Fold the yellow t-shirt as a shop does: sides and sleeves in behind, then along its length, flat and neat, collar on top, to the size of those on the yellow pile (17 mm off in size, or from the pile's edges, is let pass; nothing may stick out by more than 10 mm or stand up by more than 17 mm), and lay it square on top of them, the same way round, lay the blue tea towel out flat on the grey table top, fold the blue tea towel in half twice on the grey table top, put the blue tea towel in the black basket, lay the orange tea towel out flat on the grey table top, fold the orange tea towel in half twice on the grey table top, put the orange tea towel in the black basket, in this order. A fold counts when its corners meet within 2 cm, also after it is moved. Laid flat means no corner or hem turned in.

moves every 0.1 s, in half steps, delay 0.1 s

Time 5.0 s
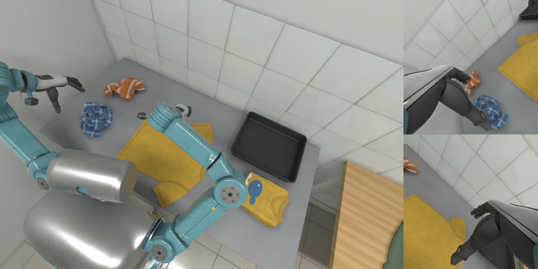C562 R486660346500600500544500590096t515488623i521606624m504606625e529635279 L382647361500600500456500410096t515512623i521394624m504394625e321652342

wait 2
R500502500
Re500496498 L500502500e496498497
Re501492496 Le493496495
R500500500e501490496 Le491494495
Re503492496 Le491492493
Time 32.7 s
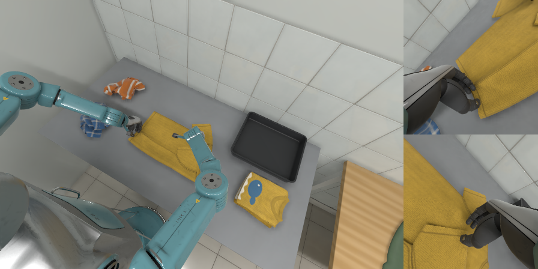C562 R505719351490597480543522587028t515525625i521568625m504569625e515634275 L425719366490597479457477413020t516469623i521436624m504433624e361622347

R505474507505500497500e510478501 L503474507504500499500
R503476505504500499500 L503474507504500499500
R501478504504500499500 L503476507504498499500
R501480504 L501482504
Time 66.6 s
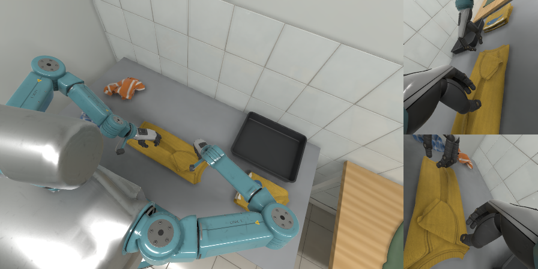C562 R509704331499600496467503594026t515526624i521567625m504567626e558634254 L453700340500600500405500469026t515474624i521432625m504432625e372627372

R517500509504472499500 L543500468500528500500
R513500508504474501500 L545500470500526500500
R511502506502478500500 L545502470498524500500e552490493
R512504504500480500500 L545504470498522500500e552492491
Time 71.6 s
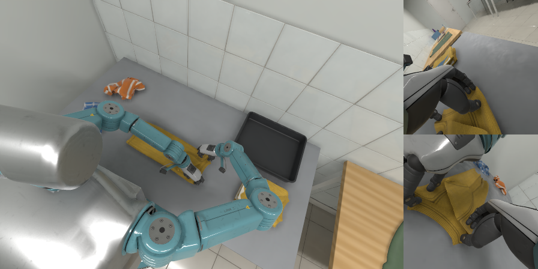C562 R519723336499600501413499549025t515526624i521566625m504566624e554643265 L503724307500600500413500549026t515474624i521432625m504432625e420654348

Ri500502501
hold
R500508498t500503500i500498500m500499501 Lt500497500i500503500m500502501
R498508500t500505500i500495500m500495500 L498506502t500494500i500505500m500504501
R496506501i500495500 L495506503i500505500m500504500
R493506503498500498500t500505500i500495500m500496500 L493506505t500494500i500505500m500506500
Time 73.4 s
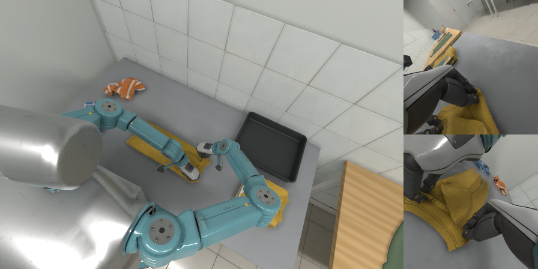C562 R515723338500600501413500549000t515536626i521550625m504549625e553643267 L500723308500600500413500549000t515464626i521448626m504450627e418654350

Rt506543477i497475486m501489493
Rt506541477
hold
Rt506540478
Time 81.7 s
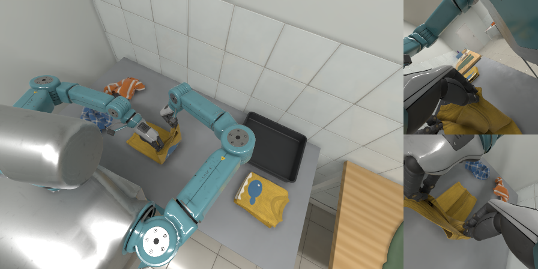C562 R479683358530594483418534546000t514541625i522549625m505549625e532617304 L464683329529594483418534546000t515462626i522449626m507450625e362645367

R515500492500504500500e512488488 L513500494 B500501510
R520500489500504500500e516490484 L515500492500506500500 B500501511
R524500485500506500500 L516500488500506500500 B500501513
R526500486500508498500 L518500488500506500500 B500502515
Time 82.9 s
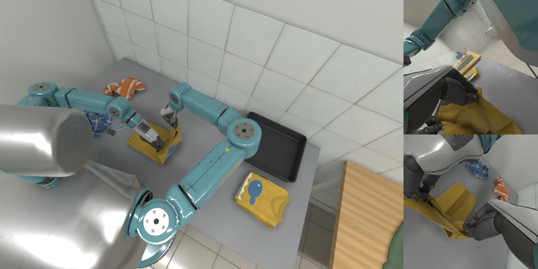C562 R479682358530594483418534546000t514541625i522549625m505549625e536615309 L464683329530594483418534546000t515462626i522449626m507450625e361647361

R538500477500510500500 L529500482500510500500 B500503524
R538500477498510500500 L529500484500508500500 B500503524
R538498477500510500500 L529498484500508500500e536496501 B500502523
R538500477500510500500 L529500482500510500500e536496501 B500502523
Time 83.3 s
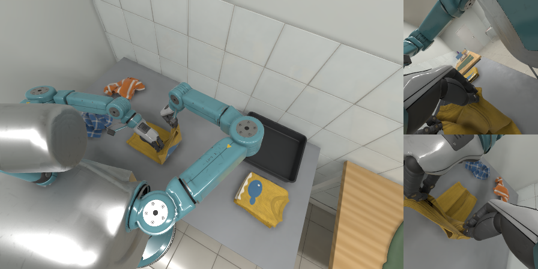C562 R479683358530594483418534546000t514541625i522549625m505549625e538614310 L464683329529594483418534546000t515462626i522449626m507450625e360648357

R538500477500508500500 L529500484500510500500 B500502522
R535500481498508498500 L526500486500510500500 B501502521
R535500481500508498500 L524500485500508500500 B501502521
R535500481500508500500 L524500485500508498500 B500502520
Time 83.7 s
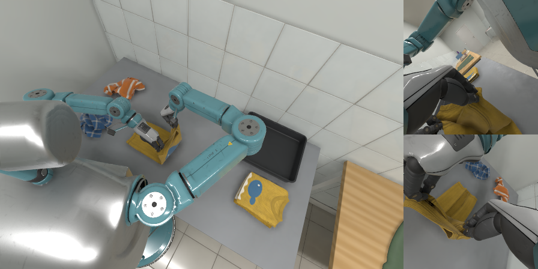C562 R480682358530594483418534546000t514541625i522549625m505549625e539615312 L464683329529594483418534546000t515462626i522449626m507450625e360648354

R531500480500508500500 L524500485500508498500 B500502519
R529500484500508500500 L522498485500506500500 B500502517
R526500486498506500500 L520500491500506500500 B500502516
R524500487498506500500 L518500490500506500500 B500502514
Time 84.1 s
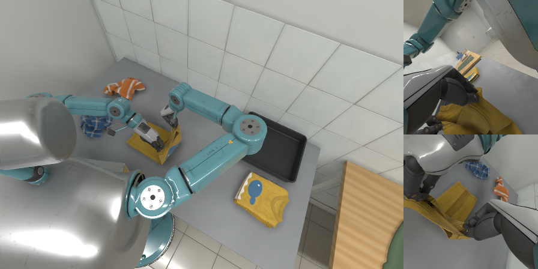C562 R480683358530594483418534546000t514541625i522549625m505549625e540615312 L464683329530594483418534546000t515462626i522449626m507450625e360649350

R520500487500506500500 L516500490500506500500 B500501512
R518500490 L513500492 B500501511
R515500492500504500500 L511500494500504500500 B500501509
R509500493 L507500495 B500501507
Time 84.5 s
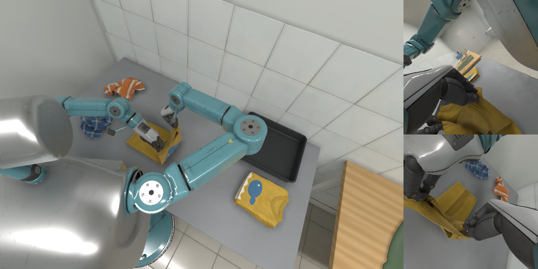C562 R480683358530594483418534546000t514541625i522549625m505549625e541616312 L464683329530594483418534546000t515462626i522449626m507450625e360650348

R507500495 L505500497 B500500505
L504500499
hold
hold
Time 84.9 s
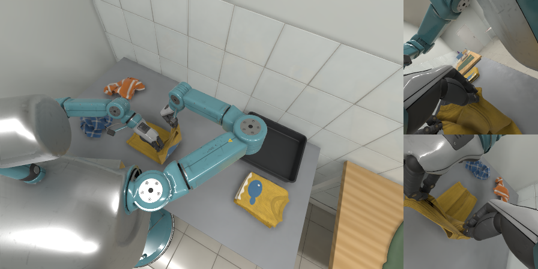C562 R480683358530594483418534546000t514541625i522549625m505549625e541617313 L464683329530594483418534546000t515462626i522449626m507450625e360650347

R500500500
hold
hold
hold
hold
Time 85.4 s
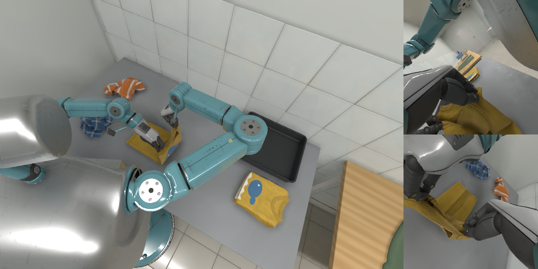C562 R480683358530594483418534546000t514541625i522549625m505549625e541617313 L464683329530594483418534546000t515462626i522449626m507450625e360650347

R498500502 L498500502
R495500503 L496500501
R489502504498500498500 L491502505498500498500
R485504508499500496500 L487504508
R478508513497500493500 L478508511499500496500
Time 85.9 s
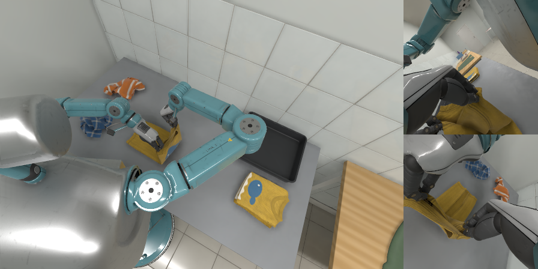C562 R479683358530594483418534546000t514541625i522549625m505549625e540616314 L464683329530594483418534546000t515462626i522449626m507450625e359650347

R473510516497500493500 L474508514497500495500
R469512518497500492500 L471512516497500493500
R467514519495500491500 L469514518497500493500
R465516519495500491500 L467516517497502493500
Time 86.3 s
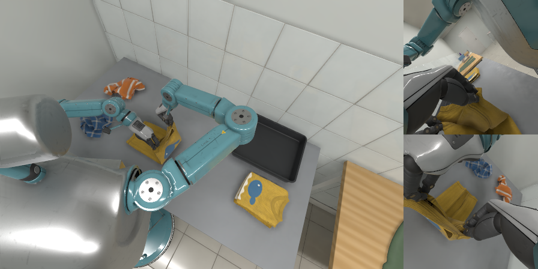C562 R474684361534592481420539545000t514541625i522549625m505549625e534616322 L459684332533593482419538545000t515462626i522449626m507451625e354654345

R465518519495500491500 L467518519497502495500
R469520518495500491500 L469520518497500495500
R469522518495500491500 L469522516497500495500
R469526516497500492500 L471526516497500495500
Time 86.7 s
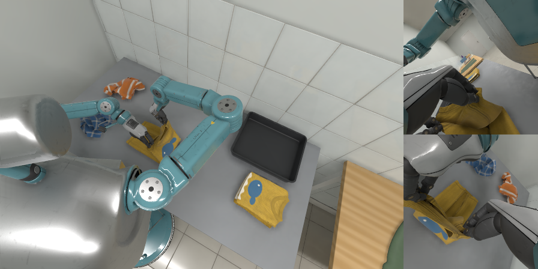C562 R467688366541588477423547543000t514541625i522549625m505549625e525617331 L451688336537590479421543544000t515462626i522449626m507451625e347659342

R471528516497498492500e455504532 L471528516497500495500
R473530516495500491500 L471530516497500495500
R471530516495500491500 L473530516497500493500
R472532514495500491500 L473532516
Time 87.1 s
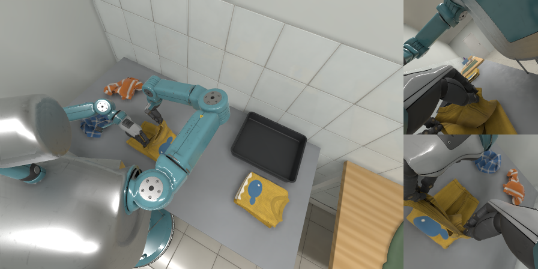C562 R461694369546585474426553541000t514541625i522549625m505550625e515618338 L445694339541588477423547543000t515462626i522449626m507451625e342663339

R473532516497500492500 L473532516497500495500
R473532516497500492500 L472532514497500495500e486514488
R471530516495500493500 L472530514497500495500e486510488
R471530516495500493500 L471530516499500496500e488512488
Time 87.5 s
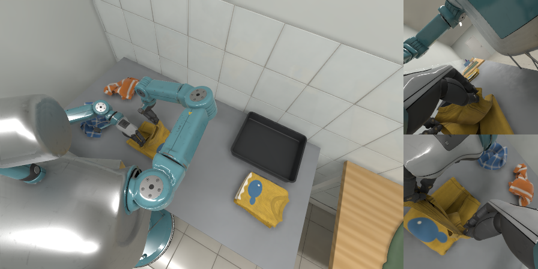C562 R455701372552581471430559540000t514541625i522550625m505550625e505622343 L440701342544586475425551542000t515462626i522449626m507451625e339667335

R471530516497498492500 L473528516499500496500e492514487
R472530514497500492500 L473530516497500495500e494514487
R471530516497500492500 L473530516497500495500e496510489
R474532514495500493500 L472530514499500496500
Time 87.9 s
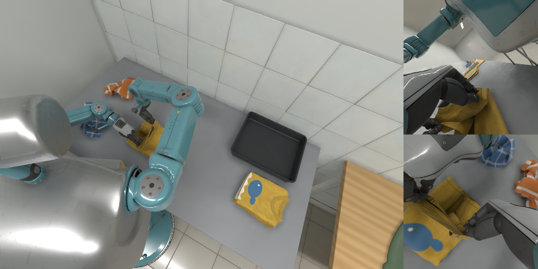C562 R449707375556576468433564538000t515541625i522550625m505550625e494627347 L434707346547584473427554541000t515462626i522449626m507451625e337670332

R474530514495500493500 L474530514499500496500
R476526515497500493500 L476528515
R478524513499498494500 L478524513498500498500
R482520510499498494500 L482518510498500498500
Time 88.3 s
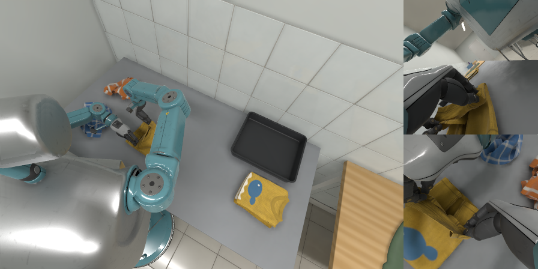C562 R443713379560572466437569535000t514541625i522549625m505550625e482633348 L428713349550582472428557540000t515462626i522449626m507451625e337672330

R487516508499500496500 L487516506498500498500
R491510505 L493510505
R496506501 L495506503
R498502502500500498500
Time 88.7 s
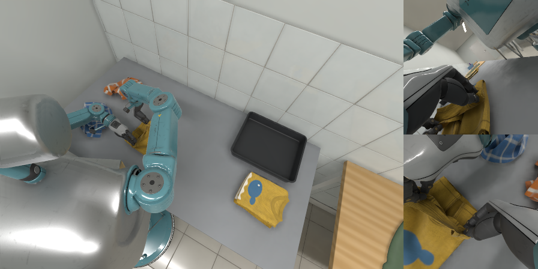C562 R441716380562570465439571534000t514541625i522549625m505550625e475637348 L425716350551581471429559540000t515462626i522449626m507451625e337673329

hold
R500500500
hold
hold
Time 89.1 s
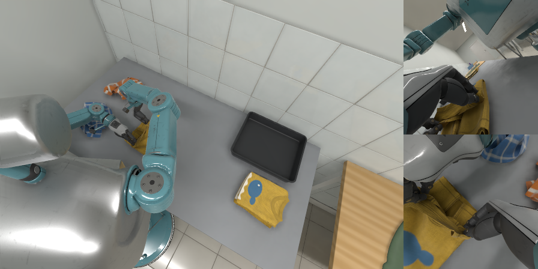C562 R440717380563569465440572534000t514541625i522549625m505550625e474637347 L425717351551581471429559540000t515462626i522449626m507451625e337673329

hold
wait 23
L500502500
R502502502 L502502502500502500500
R503504505498502500500 L501504504
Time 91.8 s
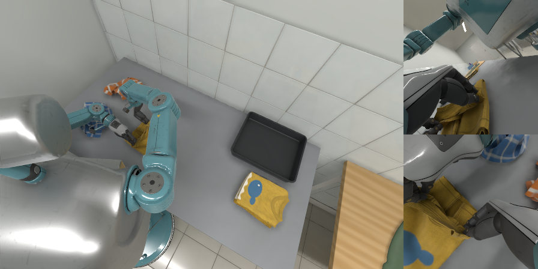C562 R440717380563569465440572534000t514542624i521549625m505550625e474637347 L425717351551581471429559540000t515462626i522449626m507451625e337673329

R503504505498504500500 L501506506500502500500
R504504503500504500500 L501506506500504500500
R504504503 L501504504
R503504505500502500500 L501504504500502500500
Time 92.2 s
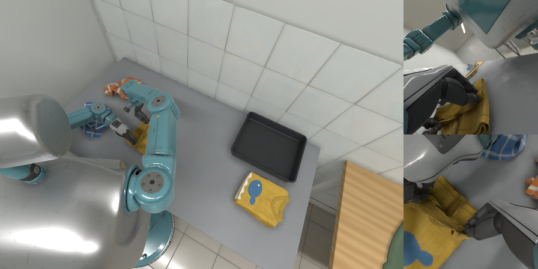C562 R441718381562569463440572535000t514542624i521549625m505550625e474638347 L425718352551581470430559541000t515462626i522449626m507451625e340673330

R502504502 L499504504
R502502500 L500502502
R502500500
hold
